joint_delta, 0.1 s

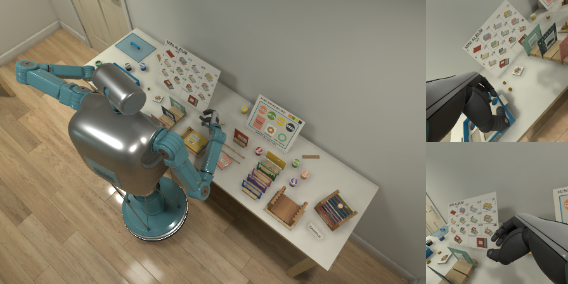R joints -7 27 2 121 64 -50 31, 419 -173 980, 11 84 -53, 99 -11 2, 18, tips 15 30 124, 21 63 125, 4 63 125. L joints 55 101 -82 135 46 -32 40, 329 360 973, 0 0 -100, -95 30 0, 16, tips 17 -25 107, 17 -68 108, 6 -44 74. Torso joints 379. Base. Camera -414 -697 2438, 43 24 -87, 50 -87 1

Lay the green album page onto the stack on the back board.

R528418434506361506565500t500500500i500500500m500500500 L500500500500500500499501t500501501i500500500m500500500
